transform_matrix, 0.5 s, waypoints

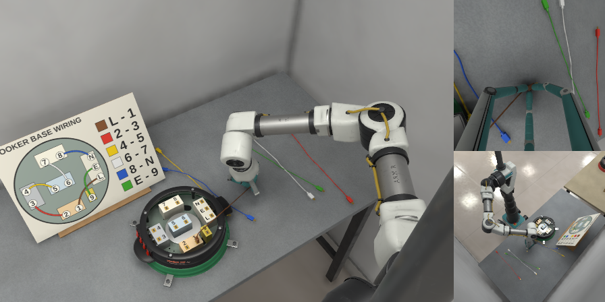R 584 -274 14, 15 -32 -94, -60 -78 17, 9, tips 0 -10 200, 11 6 201, -9 5 200. Base. Camera -43 218 1127, 54 -34 -77, -52 -85 1
matrix: 0.789 -0.596 0.147 0.584 -0.532 -0.784 -0.320 -0.274 0.306 0.175 -0.936 0.014; gripper: 0.009; thumb: 0.000 -0.010 0.200; index: 0.011 0.006 0.201; middle: -0.009 0.005 0.200
base: 0.000 0.000 0.000

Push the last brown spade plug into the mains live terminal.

matrix: 0.734 -0.627 0.261 0.585 -0.409 -0.715 -0.568 -0.279 0.542 0.310 -0.781 0.017; gripper: 0.007; thumb: 0.000 -0.008 0.199; index: 0.009 0.005 0.200
